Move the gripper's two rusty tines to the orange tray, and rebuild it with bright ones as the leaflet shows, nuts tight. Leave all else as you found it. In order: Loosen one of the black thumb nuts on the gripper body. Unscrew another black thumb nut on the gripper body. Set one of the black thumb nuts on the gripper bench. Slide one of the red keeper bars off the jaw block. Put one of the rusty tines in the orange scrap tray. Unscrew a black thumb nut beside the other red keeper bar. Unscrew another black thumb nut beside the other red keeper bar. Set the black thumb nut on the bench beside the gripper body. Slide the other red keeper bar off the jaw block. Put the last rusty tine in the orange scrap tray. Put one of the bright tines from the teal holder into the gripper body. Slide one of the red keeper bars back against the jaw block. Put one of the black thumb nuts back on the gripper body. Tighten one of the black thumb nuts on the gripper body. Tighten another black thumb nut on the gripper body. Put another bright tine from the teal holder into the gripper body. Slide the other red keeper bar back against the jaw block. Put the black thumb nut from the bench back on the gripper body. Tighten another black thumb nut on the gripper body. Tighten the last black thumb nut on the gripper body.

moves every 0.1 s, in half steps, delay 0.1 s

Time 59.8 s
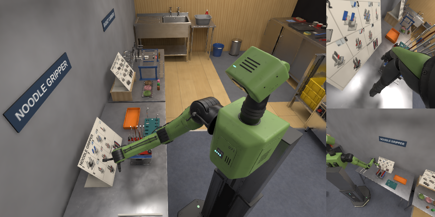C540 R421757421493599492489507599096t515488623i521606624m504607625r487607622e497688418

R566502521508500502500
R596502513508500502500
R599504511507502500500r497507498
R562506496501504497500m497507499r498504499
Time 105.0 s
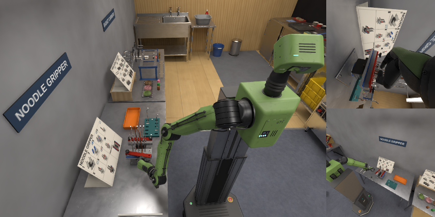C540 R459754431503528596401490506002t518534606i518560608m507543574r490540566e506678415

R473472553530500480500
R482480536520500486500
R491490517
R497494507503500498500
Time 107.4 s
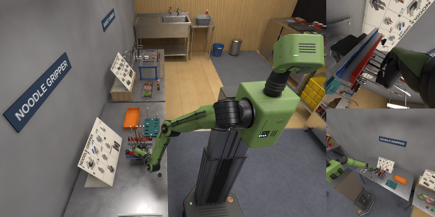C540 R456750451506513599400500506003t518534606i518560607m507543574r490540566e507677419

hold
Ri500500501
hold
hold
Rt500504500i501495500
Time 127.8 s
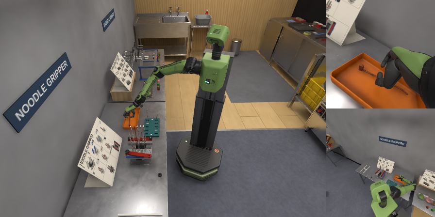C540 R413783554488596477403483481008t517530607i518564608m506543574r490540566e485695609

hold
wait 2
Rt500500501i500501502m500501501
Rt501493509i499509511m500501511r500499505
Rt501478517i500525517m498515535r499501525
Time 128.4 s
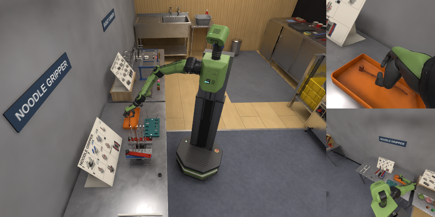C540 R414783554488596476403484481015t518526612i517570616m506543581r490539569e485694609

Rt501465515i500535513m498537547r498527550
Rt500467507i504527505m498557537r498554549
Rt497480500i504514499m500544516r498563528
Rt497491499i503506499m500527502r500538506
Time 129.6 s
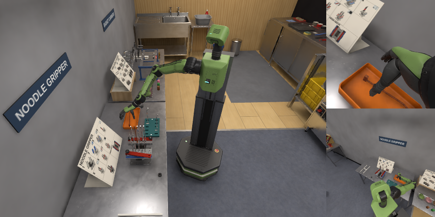C540 R414772539479596484408475469096t515488623i521606624m504606625r488607622e481691606

R567444397517476518500
R587458407513478513500
R600470413509482507500
R611482420505486501500
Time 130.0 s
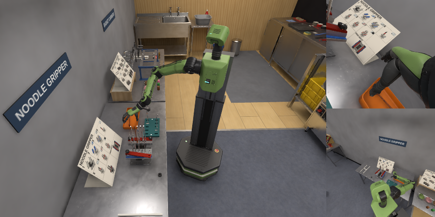C540 R433762518472595490417471452096t515488623i521606624m504607625r488607622e483698603

R615490427502490496500
R619496434501492490500
R621498437499492487500
R623498441497492483500
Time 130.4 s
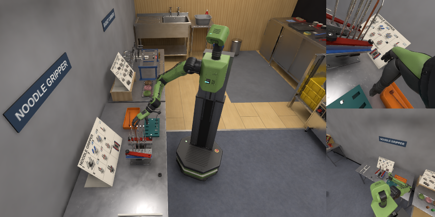C540 R457761504479597489419477447096t515488623i521606624m504607625r488607622e495717598

R622498444498494480500
R616498452499494479500
R605496461500492481500
R581498473502494485500
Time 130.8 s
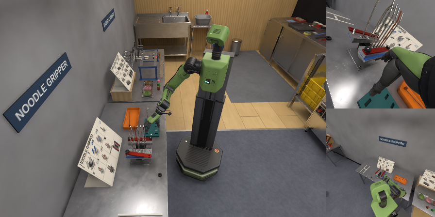C540 R477760495491599488419486443096t515488623i521606624m504607625r488607622e511732588

R556500485503496489500
R531500493501496495500
hold
hold
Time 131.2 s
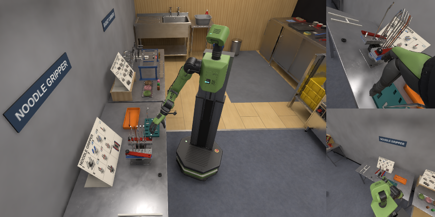C540 R485760493496599489420491441096t515488623i521606624m504607625r488607622e517736584

hold
hold
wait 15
R511496468501500495500
R524494439505498488500
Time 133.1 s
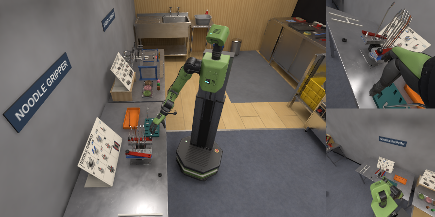C540 R485760493497599489420491441096t515488623i521606624m504607625r488607622e518737581

R535490426505496485500
R536492432505494485500
R518492440506496487500
R496492454508500490500
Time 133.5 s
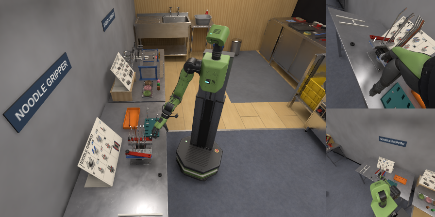C540 R492758478508599494421503439096t515488623i521606624m504607625r488607622e525740561

R470500497500504504500
R453512546490504518500
R447518583485502525500
R445516591487504522500r493510498
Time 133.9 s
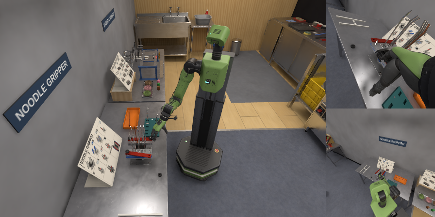C540 R486759482499599489421493439096t515488623i521605624m510600626r491600624e520739571

R473508560495504508500m496507500r495509497
R514502515505504492500m498503500r498502499
R555490456510500482500r499499500
R567484421510496478500m499500500
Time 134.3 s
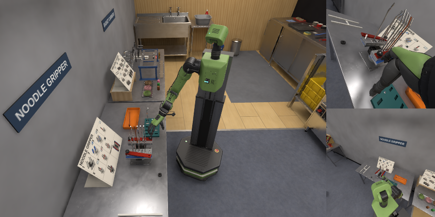C540 R486760487501599490420494440096t515488623i521605624m504607625r487608621e520739575

R540484418509496480500
R500492444509500488500
R466502497500502504500
R452512549491504520500
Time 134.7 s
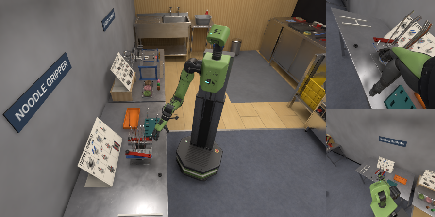C540 R491758475510599495421505439096t515488623i521605624m504607625r487607621e523740558

R448516582487504524500r498503499
R446516590487504522500r493512498
R470512560495504508500r495509498
R514502515505504492500r498502500
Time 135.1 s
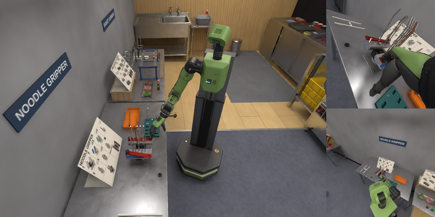C540 R481760490495599487421488440096t515488623i521605625m504606626r488608621e516736581

R555488456510500482500r499499500
R567482421510496478500
R540486418509496480500
R500494444509500488500
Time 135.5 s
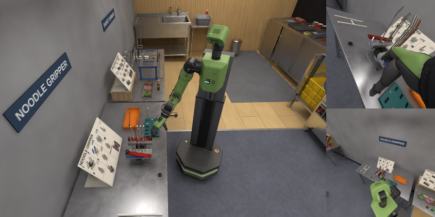C540 R492758479507599492421501439096t515488623i521605624m504606625r487607621e524740562

R466504497500502504500
R454510548490504518500
R448516582485504525500r497503500
R447516587487504522500r491512498
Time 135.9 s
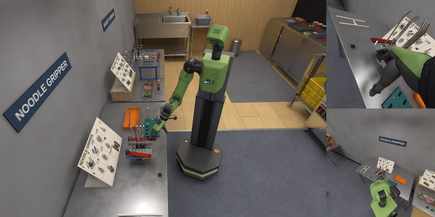C540 R487759480502600491421496439096t515488623i521605624m508604626r493597623e520739571

R472510559497504507500m496508499
R514500512505504492500i498504499m498503499r499501500
R556488457509500483500
R567484421508496479500m499500500
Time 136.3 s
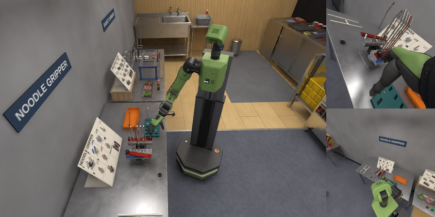C540 R484760489499599489420493441096t515488623i521606624m504607625r487608621e520739575

R540486418509496480500
R500492442511500487500
R468502498502502503500
R454512548491502520500
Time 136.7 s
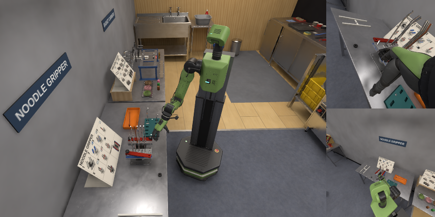C540 R490757474510599496420505440096t515488623i521604625m504607625r487607622e523740558

R450516583485502525500r498502499
R445516591487504522500m498499500r492509498
R471508561495506508500r494509498
R515500514505504492500m498503500r498502500
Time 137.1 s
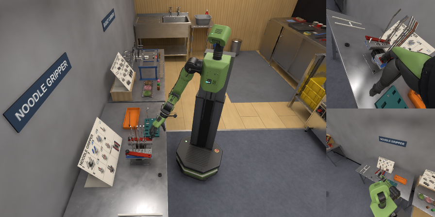C540 R481760490495599487421488440096t515488623i521604625m504606625r488608621e516736581

R557488455509500483500m500501500r499499500
R566484419508496479500r501498500
R538486419509496480500
R500492444511500487500
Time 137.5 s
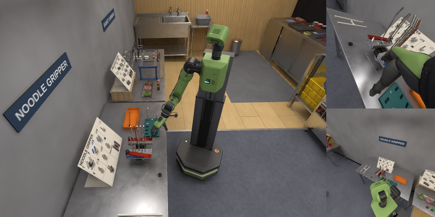C540 R492758478508599493421502439096t515488623i521604625m504607625r487607621e524740562

R468502498502502503500
R454512548491502520500
R448516582485502525500r497504499
R445516588486504520500r493512498
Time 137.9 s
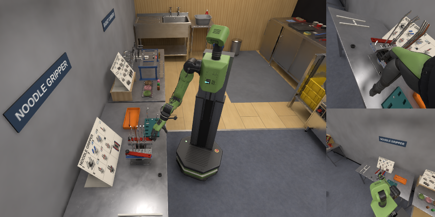C540 R486758482499599490421493439096t515488623i521604625m509599626r491601623e520739571

R472510559494506506500m496508499r495509498
R514502515505504492500m498503499r498501500
R556490457510500482500
R567484421511496479500r501498501
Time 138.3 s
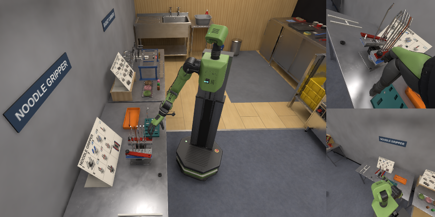C540 R484760489499599489420492441096t515488623i521604625m504607625r487609621e520739575

R540484418509496480500
R499492443509500488500
R468504498500502504500
R453512551491502520500
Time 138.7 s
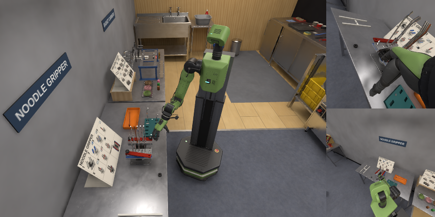C540 R489757475508600494421503439096t515488623i521604625m504607625r491604622e523740558

R452516591485504525500r497503499
R446518604485506523500r490511498
R455516573491504512500r495506498
R480508528m499502500r499501500
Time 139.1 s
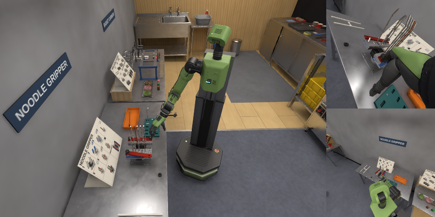C540 R480760492493599486421486441096t515488623i521604625m504606625r487608621e515734585

R503498498
Rr501499500
Rm500499500
hold
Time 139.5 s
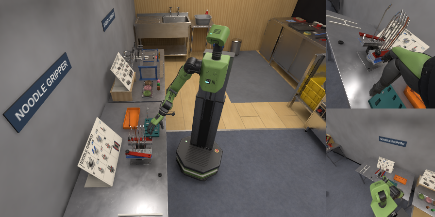C540 R481760492493599486421486441096t515488623i521604625m504607625r487607621e514734585

hold
hold
hold
hold
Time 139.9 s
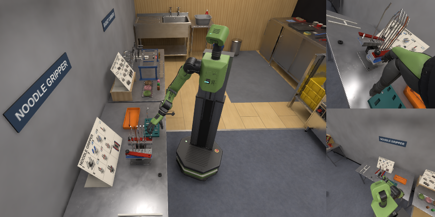C540 R480760492493599486421486441096t515488623i521604625m504606625r487607621e514734585

R498500501
hold
hold
hold
